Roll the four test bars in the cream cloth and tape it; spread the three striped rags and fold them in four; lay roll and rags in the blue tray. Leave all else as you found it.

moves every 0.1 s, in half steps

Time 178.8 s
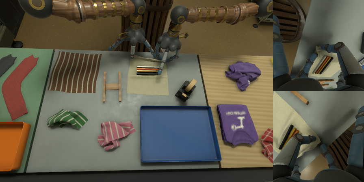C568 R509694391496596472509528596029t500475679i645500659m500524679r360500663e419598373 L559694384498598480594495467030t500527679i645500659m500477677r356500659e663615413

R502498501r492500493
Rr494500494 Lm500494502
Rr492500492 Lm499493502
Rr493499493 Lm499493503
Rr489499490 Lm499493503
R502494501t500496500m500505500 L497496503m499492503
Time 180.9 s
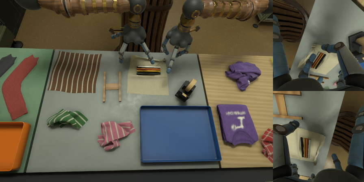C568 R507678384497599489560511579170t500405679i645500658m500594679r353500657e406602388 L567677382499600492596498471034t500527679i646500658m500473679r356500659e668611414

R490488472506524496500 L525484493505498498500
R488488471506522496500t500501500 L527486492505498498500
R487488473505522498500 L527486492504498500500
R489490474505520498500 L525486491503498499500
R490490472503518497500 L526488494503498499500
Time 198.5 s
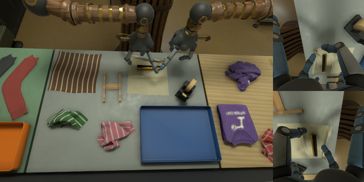C568 R516679376500600499572500570072t500436679i644500660m500528679r355500659e413607385 L574675379500600500569500428034t500527679i646500658m500473679r356500659e674596403

R484498513500480500500t500512500 L489504506500512500500
R486500512500480500500t500512500 L489504506500512500500
R491498511500478500500t500512500 L488502504500512500500
R493498512500476500500t500512500 L486502503500514500500r498499498
R495498513501472498500t500512500 L485504505500516500500
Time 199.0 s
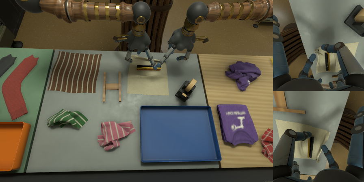C568 R512679378499600500558501581052t500456679i644500660m500528679r361493664e410601383 L571676380500600500560500420034t500527679i646500658m500473679r363501665e672595400

R498496514501468498500t500512500e495482487 L483506504500518500500
R500496515499466497500t500512500e496478483 L481506503501518498500r490498491
R502496516499464497500t500501499m500498499e498474480 L481506505501518498500r485498487
R504496517500460496500t500502498i500500499m500493497r487511490 L479506504503518499500
R506496518498458495500t500505500i502500498m500500501r483512487 L478506502503518499500r477498480
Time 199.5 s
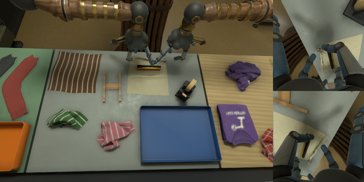C568 R510680380498600501540500592041t500466678i643500660m500526678r375486673e408596380 L569678381500600499549500413034t500527679i646500658m500473679r374501673e671593396

R507494520498458495500t500503501m500502501 L476504501501518498500
R507494520500458496500t500503501 L476504501501518498500r470499474
R510496522500456494500m500499499 L476506501501516498500r466500471
R513496521500456494500t500504498i501500499m500493497r473518483 L474506500501516498500r463502467
R513494521501458492500t500501500i503500497m500499500r466518478 L475504498500514500500r460504465
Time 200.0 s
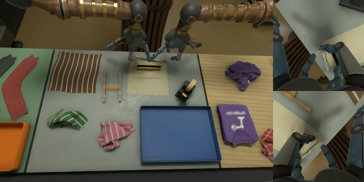C568 R507680382497600500514501599032t500472678i642500661m500524677r394481682e408590375 L565679383501600500531500405034t500527679i646500658m500473679r383494678e667591390

R515494521501458492500t500501500i505500496m500503501r466516480 L475504498500512500500r459505464
R515494521501460492500t500500501i505500496r458517475 L476504496500510500500r459506464
R518494520501464492500r451519470 L474504496500508500500
R518496518501466492500r443521464 L476502496497504501500r458508464
R518496518501468492500r437522459 L476502495497502501500r458511465
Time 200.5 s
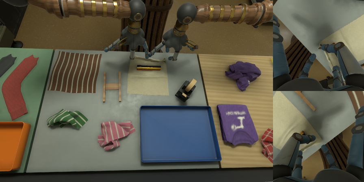C568 R506680383496600499495501600036t500472679i645500659m500528679r404483685e409585371 L563680384501600501518500402034t500527679i646500658m500473679r385489679e664590385

R520494519502472490500r432522452 L478500495497500501500r458512465
R522494520502474490500i502500498r431521450 L479500493497498501500r456514464
Rr429516444 Lr454514463
Rr432514444 L481502494r453515462
Rr496498496 Lr493500493
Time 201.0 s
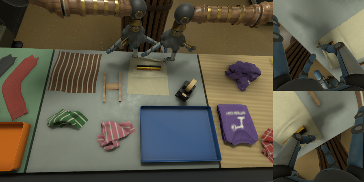C568 R509680385499600499483501599036t500472679i644500659m500528679r342508644e410583369 L560680383501600500516500401034t500527679i646500658m500473679r348505651e661591383

Rr510494511 L499498502r503497504
Rr511493512 Lr505495505
Lr504497503
Rr502499502
hold
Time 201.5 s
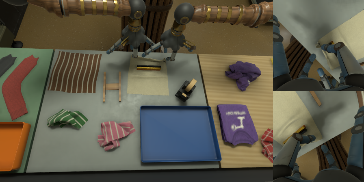C568 R509680385501600499482501598036t500472679i644500659m500528679r357500660e410582369 L560680383501600500518500402034t500527679i646500658m500473679r354500657e661591383

Rr496500497
Rr497500497 L501498503
Rr499500499 Lr500500501e504504506
hold
R500504504 L497504503r500500501
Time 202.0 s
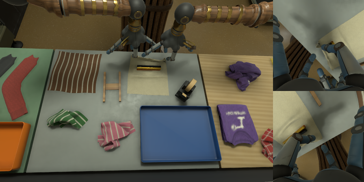C568 R509680385501600499482501598036t500472679i644500659m500528679r354500658e410582369 L560680383501600500518500402034t500527679i646500658m500473679r353500657e662592384

R502512512 L492512503
R502522516500502500500 L488520504
R501528518e504526510 L488526504500502500500
R501530518500502500500e504526512 L487528505r498500498
R502530516 L490528504500502500500
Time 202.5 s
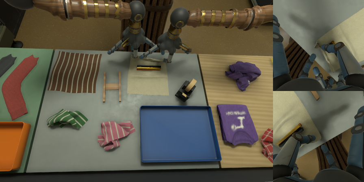C568 R509687389500600500483500599036t500472679i644500659m500528679r354500658e411588371 L557687383501600500517500401034t500527679i646500658m500473679r356500659e658595383

R501528509500502500500 L495526502
R501528507 L499526502499502502500
R501526503500502500500 L501524503
R499526502 L501522503500502500500
R499522502 L499520502
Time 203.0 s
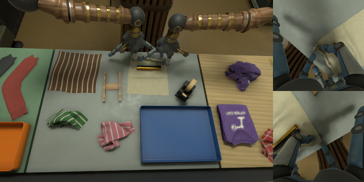C568 R509695390500600500485500599036t500472679i644500659m500528679r354500658e412591373 L557694383501600500515500401034t500527679i646500658m500473679r356500659e657597384

R499518502 L499516502
R501510503498502499500 L499510502
R501504503
R499500502500500500500
hold
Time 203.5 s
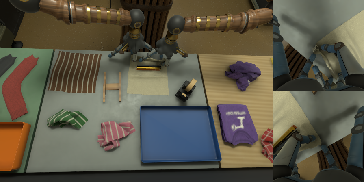C568 R509697390500600500485500599036t500472679i644500659m500528679r354500658e413593374 L557696383501600500515500401034t500527679i646500658m500473679r356500659e656598384

hold
Lt500494500i502500498m500503500
hold
Lt500494500i502500498m500503500
Lt500494499i502500497m500503500
Lt500494499i502500497m500503500
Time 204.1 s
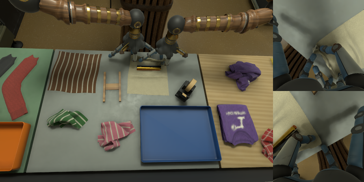C568 R509697390500600500485500599036t500472679i644500659m500528679r354500658e413593373 L557696383501600500515500401023t500519679i648500656m500476679r356500659e656598384

Lt500494499i501500499m500503500
Lt500494499i498500502m500503500
Lt500494499m500503500
Lt500494499i499500501m500503500
Lt500494499i499500500m500503500
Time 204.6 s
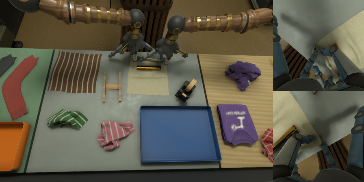C568 R509697390500600500485500599036t500472679i644500659m500528679r354500658e413593373 L557696383501600500515500401009t500509677i646500657m500481679r356500659e656598384

Lt500494498m500503500
Li499500500m500504499
Rt500502500i502500499m500498500r499500499 Li498500502m500504499
Rt500503500 Li498500502m500505498
Rt500503500 Lm500505498
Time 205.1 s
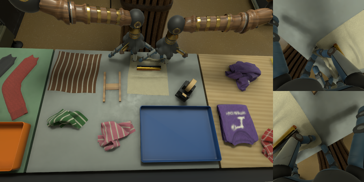C568 R509697390500600500485500599033t500474679i644500659m500527679r354500657e413593373 L557696383501600500515500401000t500504675i643500659m500485679r356500659e656598384

Rt500503500m500498500r499500499 Li499500500m500505498
Rt500503500i501500499m500498500r499500499 Lm500505498
Rt500503500i501500499m500498500r499500499 Lm500506497
Rt500503500i501500499m500498500r499500499 Li498500501
Rt500503500i501500499m500498500r499500499
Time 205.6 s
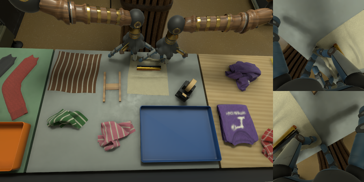C568 R509697390500600500485500599027t500478679i646500657m500525679r353500656e413593373 L557696383501600500515500401000t500505676i641500660m500486679r356500659e656598384

Rt500503500i501500499m500498500r499500499
Rt500503500i501500498m500498500r499500499
Rt500503499m500498500r499500499
Rt500503499i500500499m500498500r499500499
Rt500503499i499500501m500498500r499500499
Rt500503499i499500501m500498500r499500499
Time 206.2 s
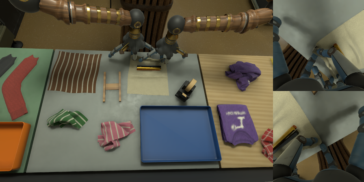C568 R509697390500600500485500599016t500485678i645500658m500521679r351500654e413593373 L557696383501600500515500401000t500505676i639500661m500486679r356500659e656598384

Rt500503499i499500501m500498500r499500498
Rt500503499m500498500
Rt500503499m500498500r499500499
Rt500503499m500498500r501500501
Rt500503499m500498500
Rt500503499m500498500r501500501
Rt500503499m500498500r501500500
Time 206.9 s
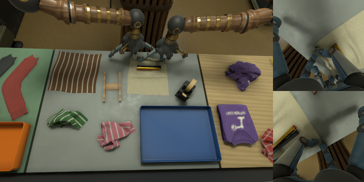C568 R509697390500600500485500599007t500490676i643500659m500517679r352500655e413593373 L557696383501600500515500401000t500505676i639500661m500486679r356500659e656598384

Rt500503499m500498500
Rt500503499m500498500r501500501
Rt500503499m500498499r501500501
Rt500503499m500497499
Rt500503499m500497499r501500501
Rt500503499
Rt500502500m500497499
hold
Rt500501500
Rm500496498
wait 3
R500492500
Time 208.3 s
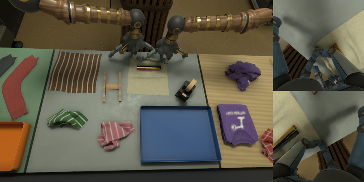C568 R509697390500600500485500599000t500496675i643500659m500515679r355500658e413593373 L557696383501600500515500401000t500505676i639500661m500486679r356500659e656598384

R500484500
R500482500
R500484500
hold
hold
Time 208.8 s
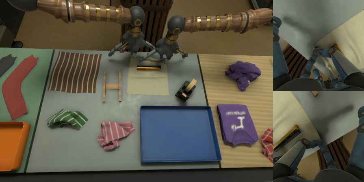C568 R509693389500600500485500599000t500496675i643500659m500515679r355500658e412591373 L557696383501600500515500401000t500505676i639500661m500486679r356500659e656598384

hold
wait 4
R501494498 L500494500502502501500
R500488494503500499500 L500488500
R501484487504500500500e497490497 L502482496504500502500
R500484485506500502500 L502480494
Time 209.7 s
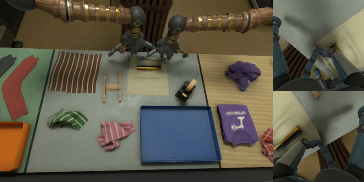C568 R510691388500600501485499599000t500496675i643500659m500515679r355500658e411589372 L557694383500600502514502401000t500505676i639500661m500486679r356500659e657597383

R500484485506500502500r500500499 L500478494504500500500
R500484480506500500500 L500480494506500500500
R500484478508500501500r500499500 L502482490508500501500
R499484476508500501500r501500501 L502482486510500502500
R499486476510500502500 L501482483510500502500
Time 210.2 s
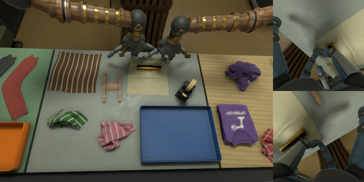C568 R509687383499600507485493599000t500496675i643500659m500515679r356500658e412585369 L557689381499600507514507401000t500505676i639500661m500486679r356500659e658593382

R500486474511500500500r501500501 L501482481510500502500
R500488478509500499500 L500486485510500502500e500494496
R498490484506500500500 L500490489506500500500e499498497
R499494491 L500494494
hold
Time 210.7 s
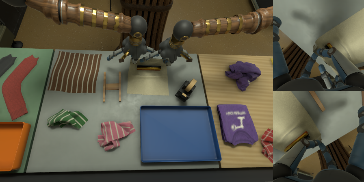C568 R509684377499599515485485598000t500496675i643500659m500515679r357500659e412582367 L557686376498599515514515402000t500505676i639500661m500486679r356500659e659591381

L501498503500500500500
hold
hold
L500500500
R499498493504500502500 L500500494504500500500
R499496482508500501500 L500500485508500501500
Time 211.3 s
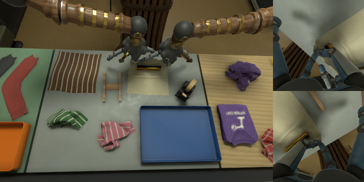C568 R509684377498599515485485598000t500496675i643500659m500515679r357500659e412581367 L558685376498599515514516402000t500505676i639500661m500486679r356500659e658591380

R502496475510500502500 L498498478510500502500
R501496470512500503500 L501498472512500503500
R500496470514500502500 L503500473514500502500
R500496468514500502500 L501502472514498502500
R501502472512500503500 L499504476513500501500
